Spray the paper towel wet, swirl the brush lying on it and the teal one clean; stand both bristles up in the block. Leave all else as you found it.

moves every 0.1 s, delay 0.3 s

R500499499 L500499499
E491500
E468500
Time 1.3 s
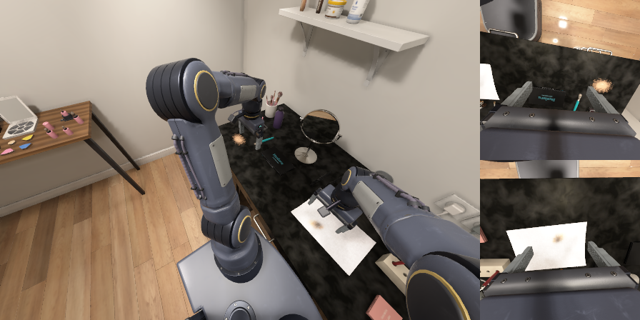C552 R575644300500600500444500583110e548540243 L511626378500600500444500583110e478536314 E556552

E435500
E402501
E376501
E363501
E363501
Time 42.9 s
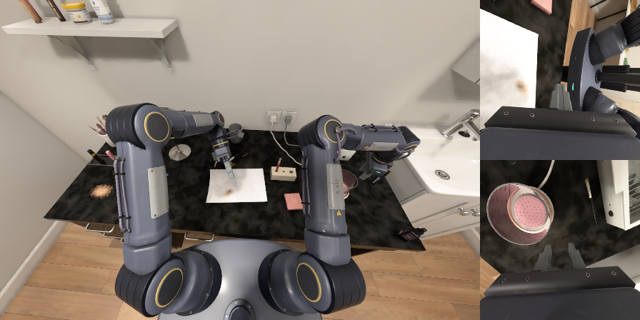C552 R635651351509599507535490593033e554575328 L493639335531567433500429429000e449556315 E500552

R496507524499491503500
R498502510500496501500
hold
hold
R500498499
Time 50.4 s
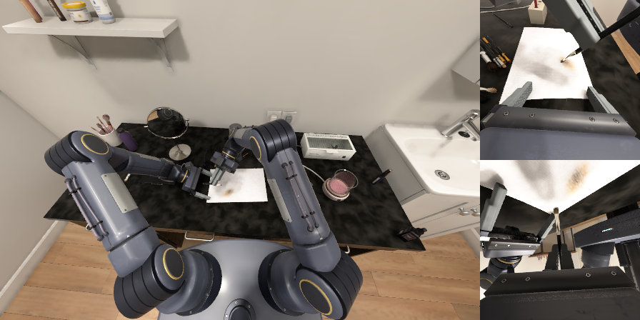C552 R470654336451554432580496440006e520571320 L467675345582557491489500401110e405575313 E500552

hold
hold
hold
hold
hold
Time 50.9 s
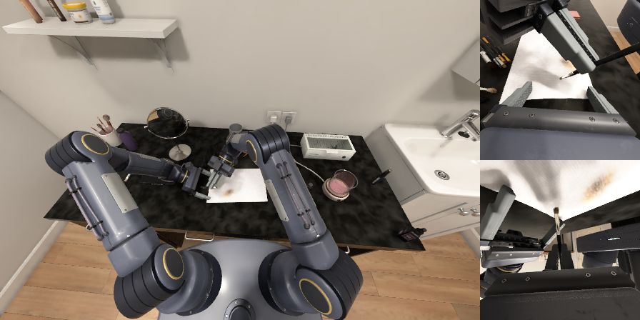C552 R467659336450553432581500441006e519576322 L467676345582557491489500401110e405575313 E500552

R503500500
hold
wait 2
R491503495500500500505
R484507491
R490507493
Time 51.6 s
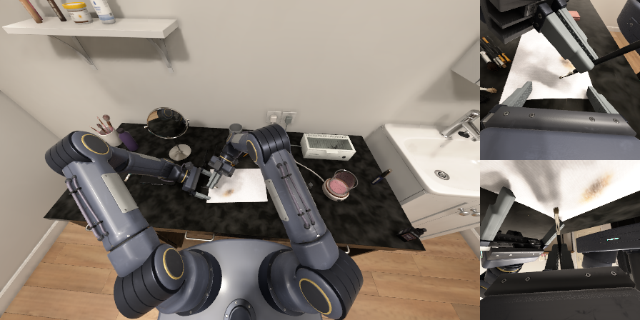C552 R467659336450553432581500441006e519576322 L467676345582557491489500401110e405575313 E500552

R503504498
R513502497
R519502493
R520501490500500500505e505492497
R519500488
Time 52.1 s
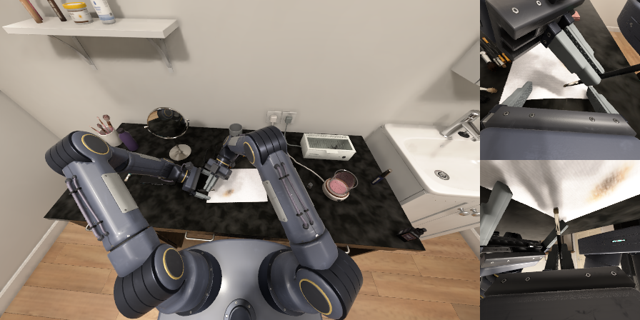C552 R464662334450553431581500441006e517577322 L467676345582557491489500401110e405575313 E500552

R517500486
R515499485
R509497486
R501495490
R487493501
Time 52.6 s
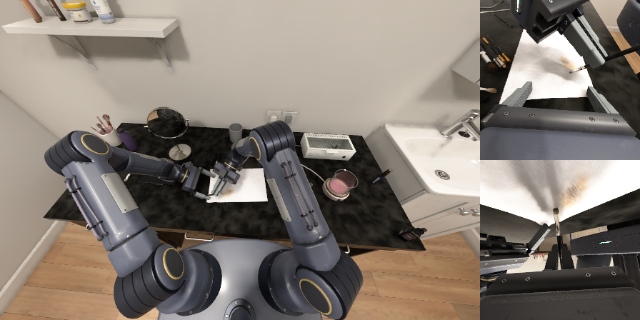C552 R472662329450553432581500441006e521572320 L467675345582557491489500401110e405575313 E500552

R476493512
R475499524
R481505529500500500500e489527511
R493506521
R504504508
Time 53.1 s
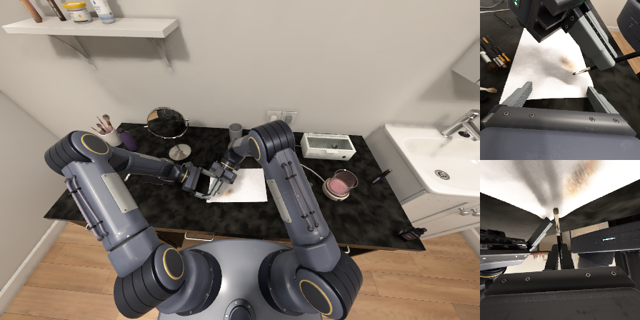C552 R468659329450553431581500442006e520571319 L467675345582557491489500401110e405575313 E500552

R513502498
R518501493
R519499489
R518499488
R516500486
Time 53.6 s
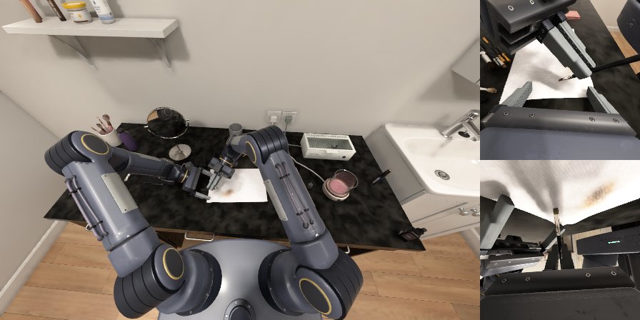C552 R468662335450553431581500441006e518578323 L467675345582557491489500401110e405575313 E500552

R514499485e502490495
R508497486
R501495489
R487493500
R477493513
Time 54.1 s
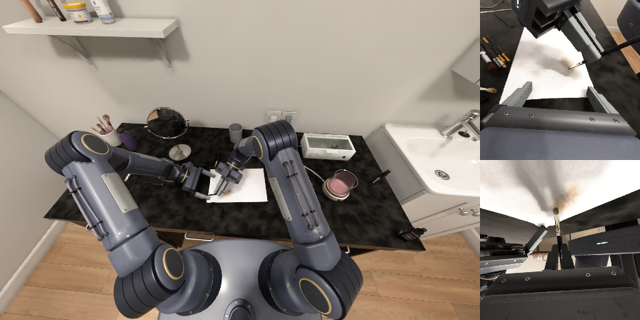C552 R475662329450553431581500441006e522572321 L467675345582557491489500401110e405575313 E500552

R475499524
R481506529
R493506521
R504504508
R513501498e503497500
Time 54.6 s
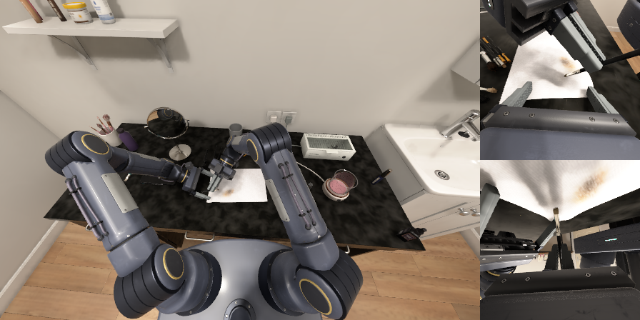C552 R467661334451553431581500442006e519574321 L467676345582557491489500401110e405575313 E500552

R518500493e504493498
R519500489
R518500487
R517500486
R515499485
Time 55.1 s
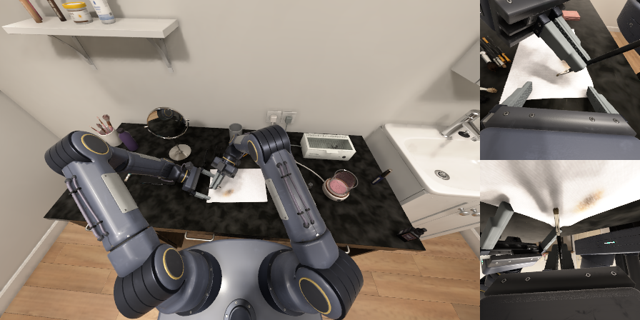C552 R470662337450553431581500441006e520577323 L467675345582557491489500401110e405575313 E500552

R509497486
R501495489
R487494500
R476494513
R474499524e486522507
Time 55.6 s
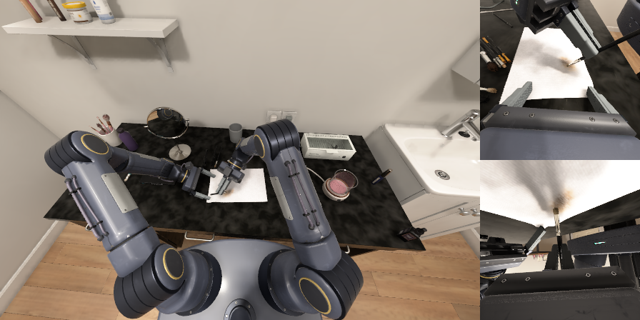C552 R477661329450553431581500441006e523571321 L467675345582557491489500401110e405575313 E500552

R481504529e489528511
R493505520e496521510
R504504508
R513502498
R518500493
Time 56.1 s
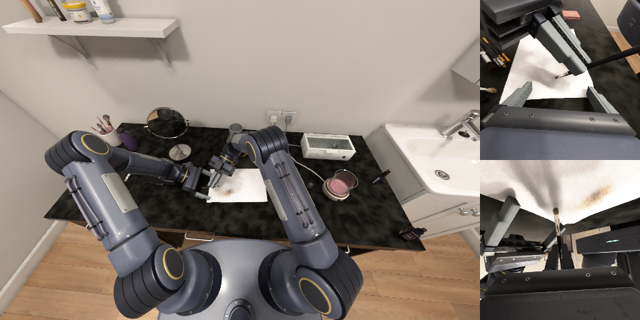C552 R467661339451553431581500442006e519578323 L467675345582557491489500401110e405575313 E500552

R520500490
R519500487
R517500485
R514499485
R508497486e500491494
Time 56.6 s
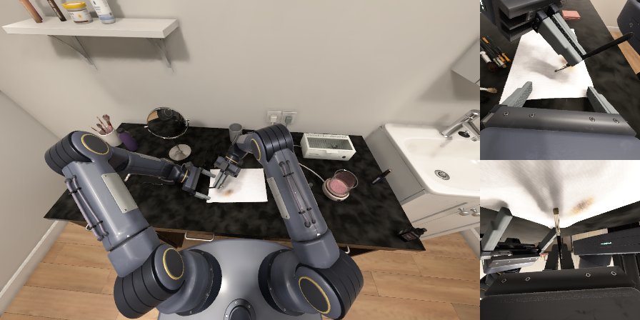C552 R474662337450553431581500441006e522577324 L467675345582557491489500401110e405575313 E500552

R501495490
R487493500
R477494513
R474499524
R480505529
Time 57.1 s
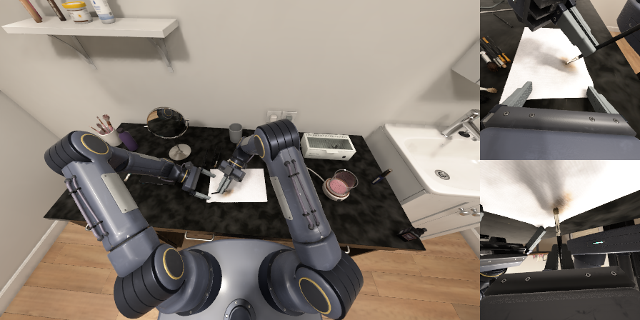C552 R478661331450553431581500441006e523571321 L467675345582557491489500401110e405575313 E500552

R493506521
R505504508
R513501498e502497500
R518500493
R519500489
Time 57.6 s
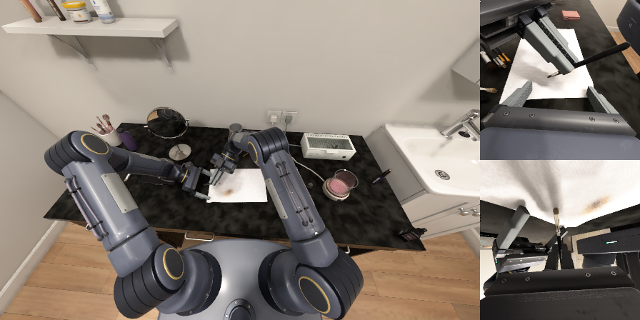C552 R469662341451553431581500442006e520581325 L467675345582557491489500401110e405575312 E500552

R518500487
R517500485
R515499485
R509497486
R501495489
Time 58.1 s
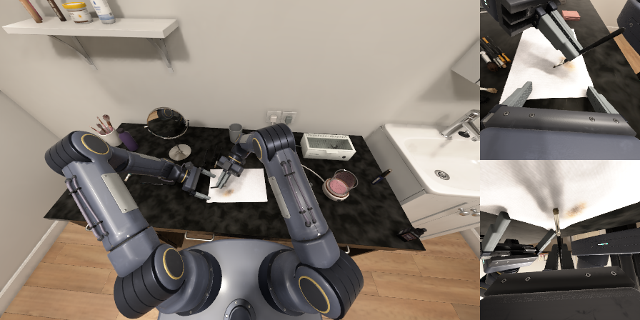C552 R476662338450553432581500441006e523577324 L467676345582557491489500401110e405575313 E500552

R487493497
R476492504e487505497
R470493507e484509498
R472496507e487511500
R482498504
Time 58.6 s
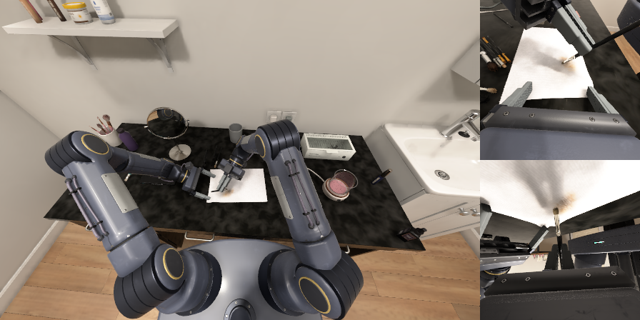C552 R476660333450553431581500441006e524572322 L467675345582557491489500401110e405575313 E500552

hold
hold
hold
R500505507
R499509513
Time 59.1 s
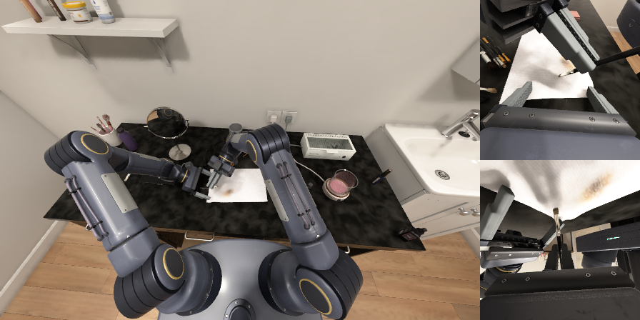C552 R467659336450553431581500441006e519576322 L467675345582557491489500401110e405575313 E500552

R503509511
R508505504
R514502498
R517500493
R519499489
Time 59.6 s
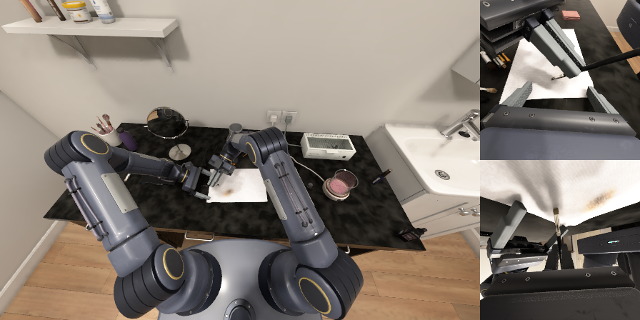C552 R467662340450553431581500441006e519580324 L467675345582557491489500401110e405575312 E500552

R518499487e504489497
R517500486e503489496
R514499485
R508497486
R500495489
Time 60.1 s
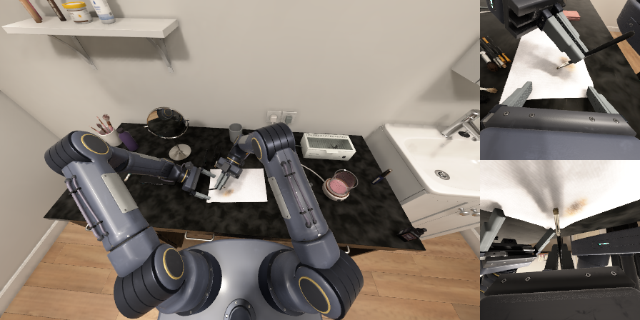C552 R476663335450553431581500441006e522576323 L467676345582557491489500401110e405575313 E500552

R483494495
R469494502
R466499512e483517502
R474504519e486524507
R489506516e494519507
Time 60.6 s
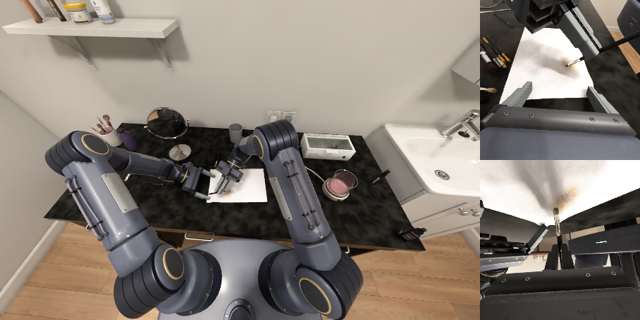C552 R474661331450553431581500441006e522572321 L467676345582557491489500401110e405575313 E500552

R503504506
R513501498
R518500493
R519500489
R518500487
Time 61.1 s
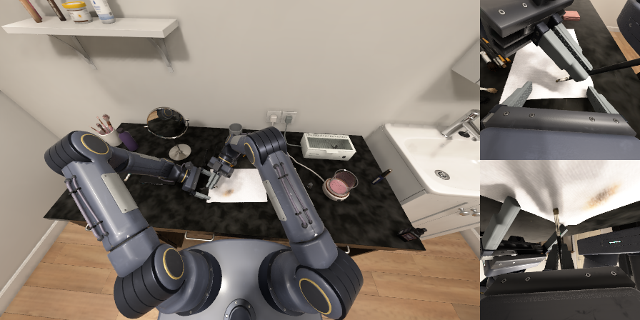C552 R466662337450553431581500441006e518579323 L467675345582557491489500401110e405575313 E500552

R517500486
R515499486
R509497486e500491495
R500495489
R483494494
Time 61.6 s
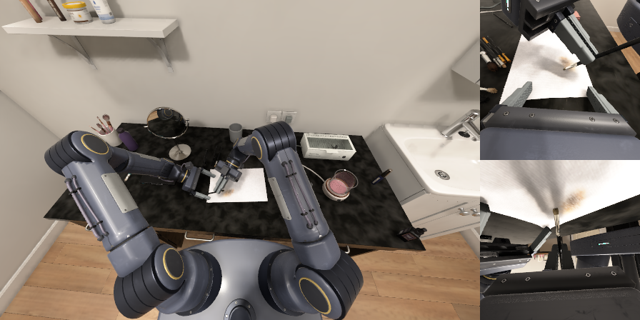C552 R474662332450553432581500441006e522574322 L467675345582557491489500401110e405575313 E500552

R469493502
R467499512
R473505519
R489506515
R503503506
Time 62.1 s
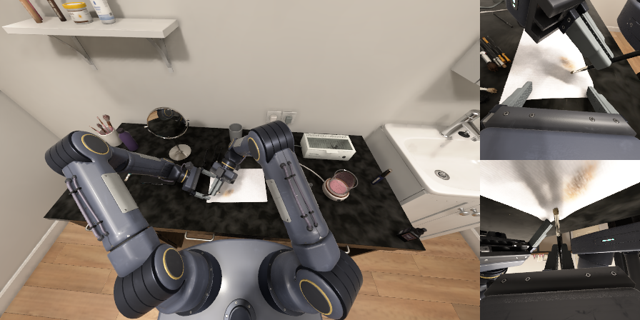C552 R470660328450553431581500441006e520571320 L467676345582557491489500401110e405575313 E500552

R513501498e502498500
R518501493
R519500489
R519500488
R517500486
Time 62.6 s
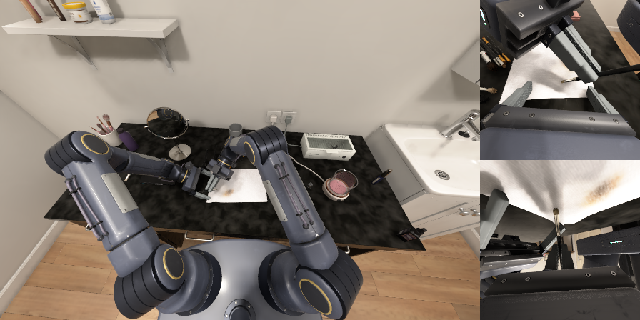C552 R466663333450553431581500441006e517577322 L467675345582557491489500401110e405575313 E500552

R515499485
R508497486
R501495491
R493492504
R487491518e493508502
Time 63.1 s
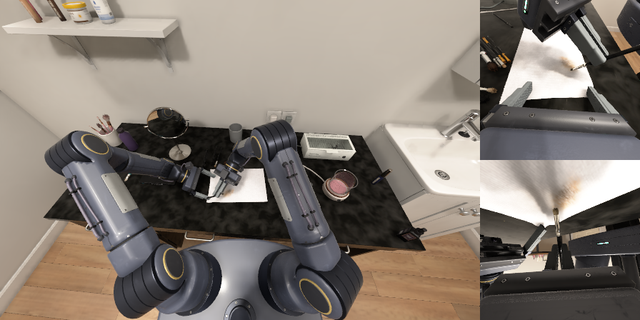C552 R474662327450553431581500441006e521571320 L467675345582557491489500401110e405575313 E500552

R483493525e491515506
R484496524e493518507
R490498515
hold
hold
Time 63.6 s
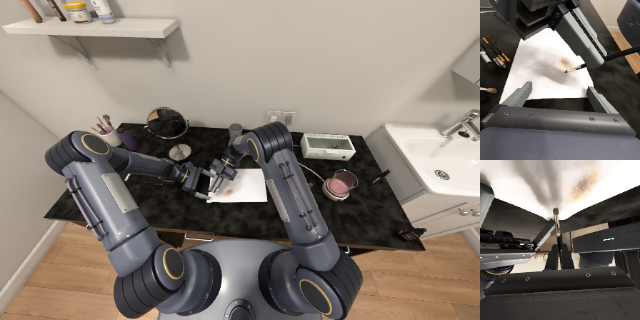C552 R469659333451553431581500442006e519573320 L467676345582557491489500401110e405575313 E500552

R501499499
hold
R502496500 L499500499
R503492500499502499500 L497495500500500501497
R508487499497508494500 L490486501502501502500
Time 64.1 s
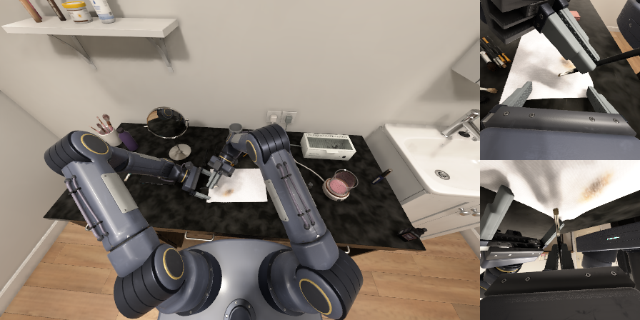C552 R467659336450553431581500441006e519575321 L467675345582557491489500401110e405575313 E500552

R513484499495514490500 L483478502505503503486
R521483499492523485500 L470476505509507505500
R528485499488531480500e512468481 L458478509514511508471
R533488499484536479500e512469480 L448481511518515512500
R535489500482538479500e513472480 L442484513520518514483
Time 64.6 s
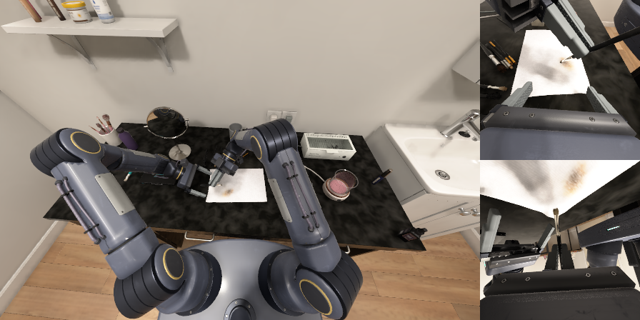C552 R471653336446555436570488430006e521570319 L462669346580560492486504401102e405570309 E500552

R535490500481539482500e514475481 L441488514520520514500
R536491500480540483500e514477480 L438490515519522514483
R535492500479540486500e514480482 L439492515518523514500
R536492501477541489500e515483483 L438493515517523515486
R536492500477541492500e516485484 L438495514515524515500
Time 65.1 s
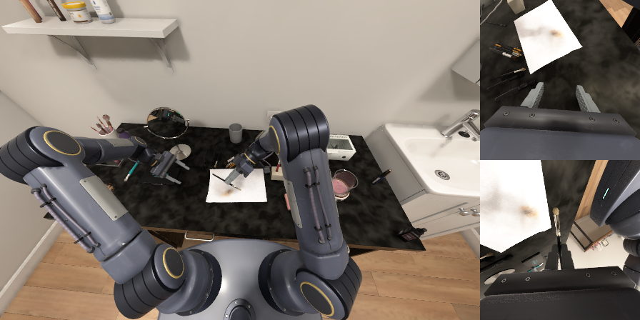C552 R488647336431561461501448415006e529553308 L432661353562578493453530417058e404561300 E500552

R537493500476542494500e516486485 L437496515514526516496
R536494501475542497500e516488487 L437498515512527516500
R537494501475542500500e516491489 L437500515511527516500
R537495501475541503500e517493491 L438502515509527516500
R538495500474542506500e518494492 L438503516508527516500
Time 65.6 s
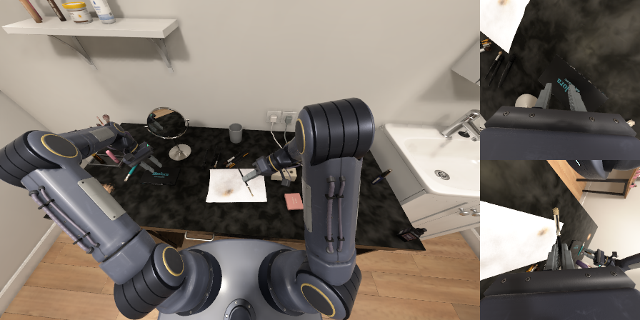C552 R507644337423564491442425468006e537544298 L398658361536593496415530456033e402563300 E500552

R537496501475540509500e518496496 L444504514506525515500
R538497501475540512500e518498498 L451504512504522513500
R539497500475540515500e518500501 L466503508503516510500
R539498500475539517500 L481503505502509506500
R538498500476537520500 L493500502501504503500
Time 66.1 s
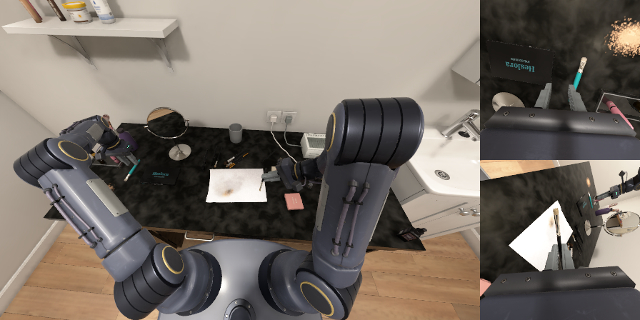C552 R525641338422560519451423541006e546540293 L369659369510599498401510500033e397573304 E500552

R539500500477536522500
R539500500478535525500e521509514 L501499500
R538500500479534527500e521512515
R534501500482529526500e522512514
R531502500485525524500e521512512
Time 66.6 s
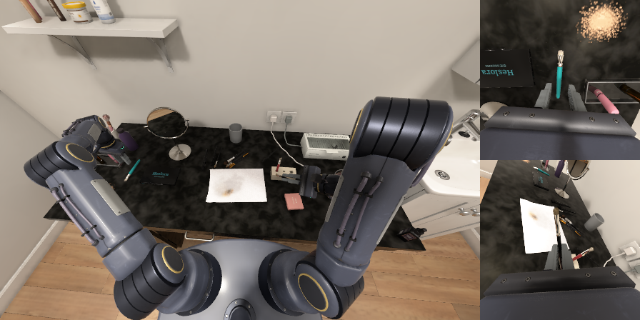C552 R547641338429548551529454584006e558541295 L358660371500600500401500517033e396577307 E500552

R522501499490518517500e514509509
R513500499494511511500
R505500499497504505500
hold
R501500500500500500500
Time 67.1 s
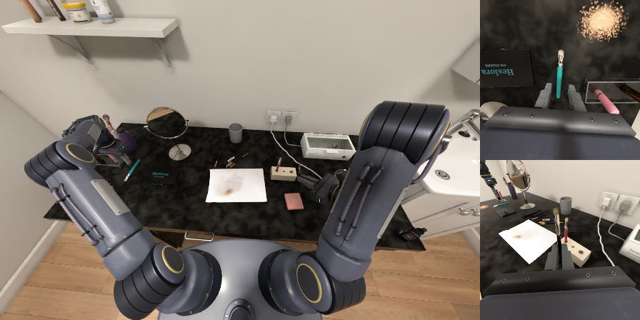C552 R562641338439538569573495568006e568546301 L358660371500600500401500517033e396577307 E500552

hold
R500499499
hold
L502499499
hold
hold
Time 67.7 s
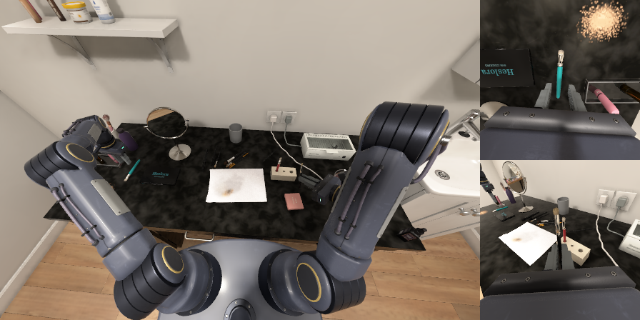C552 R563641339440538570576500565006e569547302 L358660371500600500401500517033e396577307 E500552

hold
R500499505502500502500
R500498512505500504500
R499498524509500507500
R497499534512500510500
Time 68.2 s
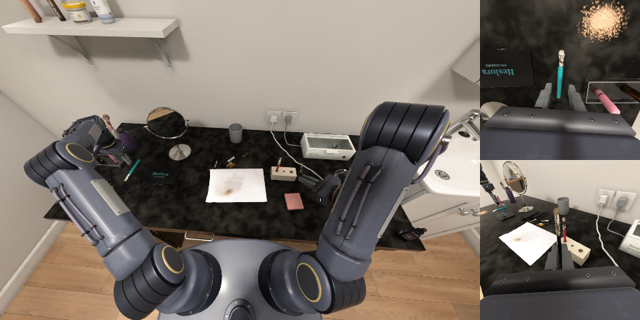C552 R563641339439537570576500565006e569547302 L358660371500600500401500517033e396577307 E500552

R493503539511500510500e506531530
R490507537509500508500e500529528
R487509528506500505500
R488510519
R491507512501501500500 L501498499
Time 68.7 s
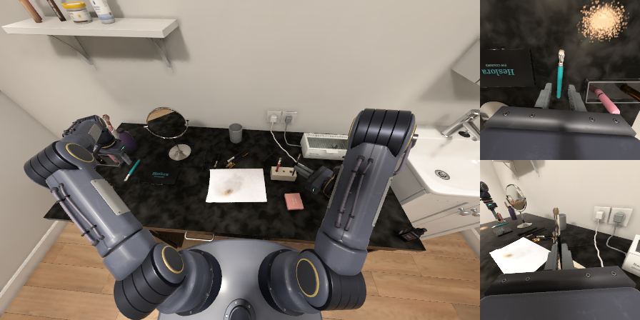C552 R561641352435518574575500566006e573557312 L358660371500600500401500517033e396577307 E500552

R494504507
hold
R500500500
hold
hold
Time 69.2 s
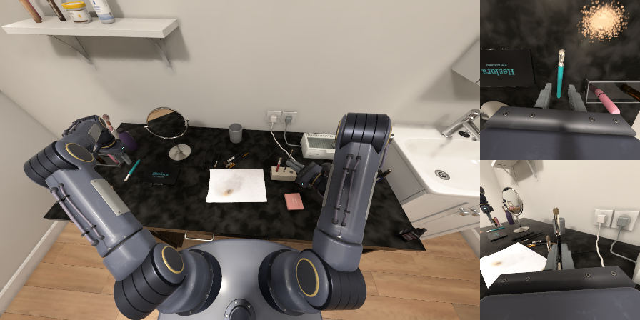C552 R555645363435512575576500565006e571564319 L358660371500600500401500517033e396577306 E500552

R500500499
R500501499
R500503498
R501505498
R501508499
R500511499
R500514499
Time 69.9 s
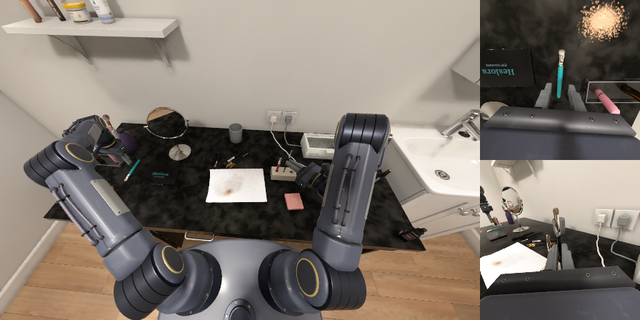C552 R555646363435512575576500565006e571565320 L358660371500600500401500517033e396577306 E500552

R501516499
R501517500e501519511
R500516499e500517510
R500512499e500514508
R501507499
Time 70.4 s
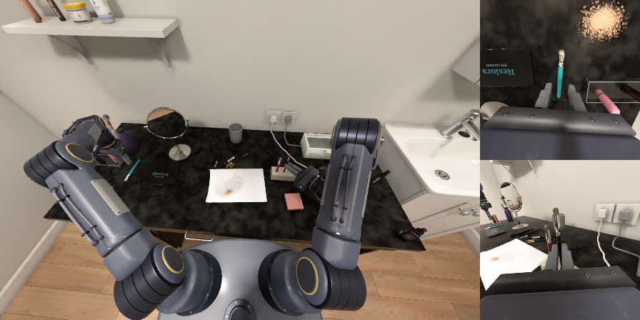C552 R555653363435512575576500565006e572571323 L358660371500600500401500517033e396577306 E500552

hold
hold
hold
hold
R500500499500500500511 L500502498
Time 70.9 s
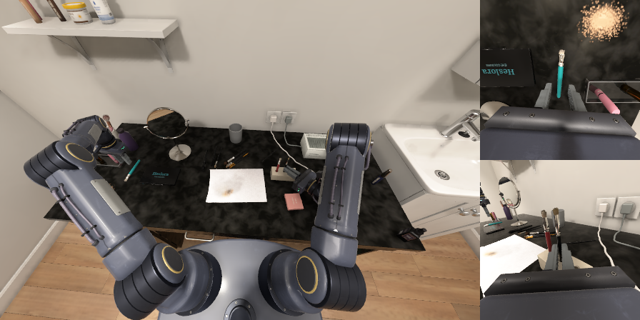C552 R555659363435512575576500565006e573577327 L358660371500600500401500517033e396577306 E500552

L500507498
L500515496500499500500
R501499499 L500522495
R502499497 L500525495500499500500
R505499494 L500526496
R510498489e513499495 L500521497
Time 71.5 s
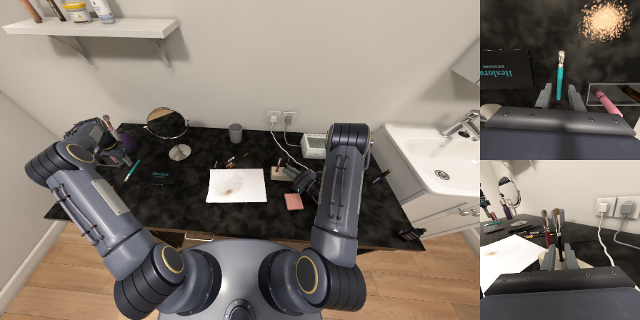C552 R555659363435512575576500565017e572577327 L358664371500600500401500516033e396578307 E500552

R514496484e523495489 L501516498
R517493480e527492485 L501509499
R517491480e525491483 L501505499500500500467
R513492485e517493487
R508495491
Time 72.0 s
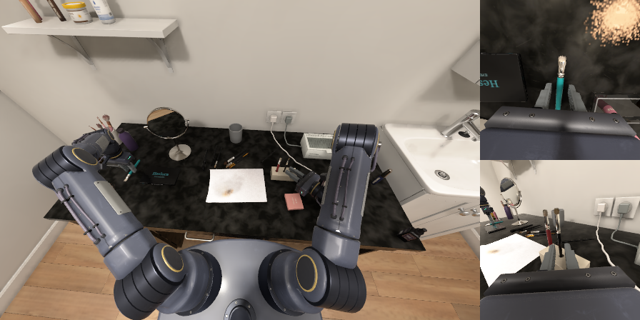C552 R559658359435512575576500565017e578576324 L358676369500600500401500515033e394583308 E500552

R503497496
R501499498
hold
hold
hold
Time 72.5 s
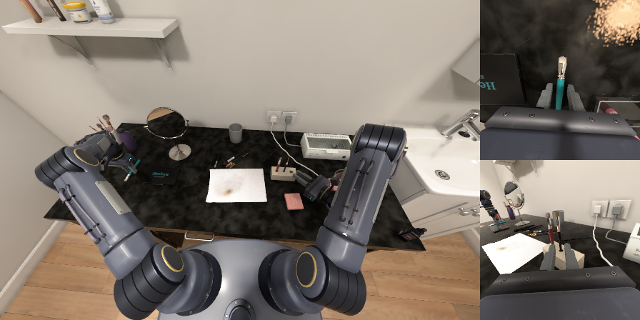C552 R564655352435512575576500565017e585572319 L358677369500600500401500515022e394584308 E500552

hold
R500494499500500500505 L500496499
R498486499500499500521 L501491499
R493474498499499499500 L504482499501500499500
R486464497498498497540 L510476499501501498500
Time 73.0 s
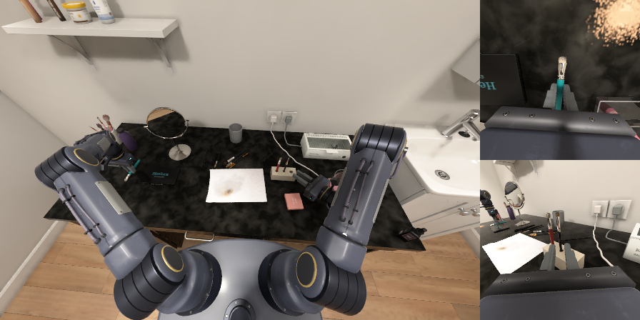C552 R564655352435512575576500565017e585572319 L358677369500600500401500515013e394584308 E500552

R475460495496496495532 L523474497502504496500
R466463494495495494539e469449457 L538477495504507494500
R456473492493493492500e468456456 L551480494506509492500
R449484491492492490529 L559484493507510490500
R445497491491491489500 L563487493508511490500
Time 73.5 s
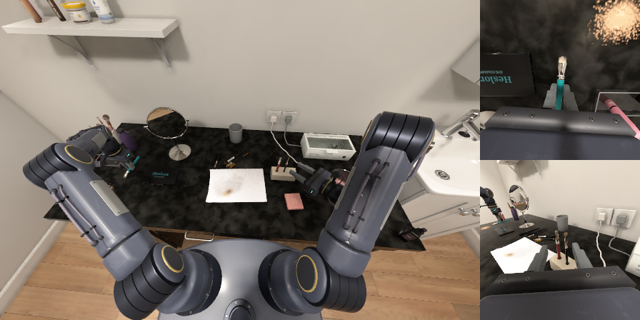C552 R560643352434516573574499567049e578555308 L361670369502600501401502517013e395577305 E500552

R443508490491490489515 L565488493508511490500
R444519490491491490500 L566489493508511490500
R448528490492491490500e465503514 L565490492509511490500
R454538491493492491500e459512529 L566491492510511490500
R464544493494494493500e459522538 L564491492510510490500
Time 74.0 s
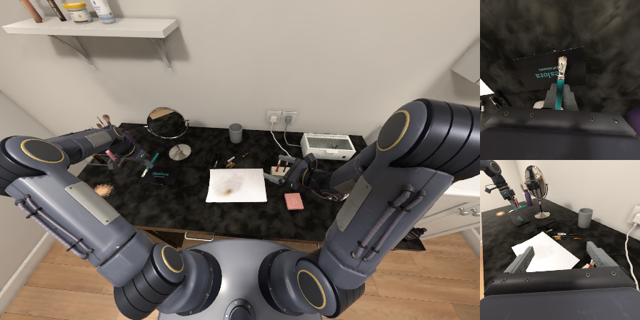C552 R534634348429537560564498577106e564538289 L390661366518598511407513535013e399561294 E500552

R473551495495495495500e461532546 L566492493511510491500
R481551497497497497500e466539546 L566493493511510491500
R487547499499498498500e473541542 L566494492512510491500
R491539502e480538533 L565495492512510491500
R494529503500500500500 L565496492512509492500
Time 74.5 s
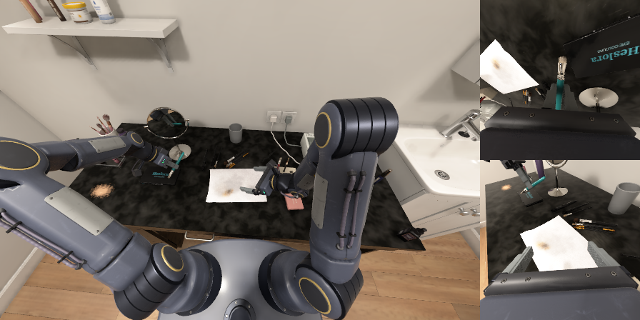C552 R508655344429556543551500586109e545546304 L428656362539589523420521557013e400555287 E500552

R495520502 L566497492513509492500
R497511501 L566498492514509492500
R499505500 L564499492514508493500
L564500493514508493500
L563501493513507493500
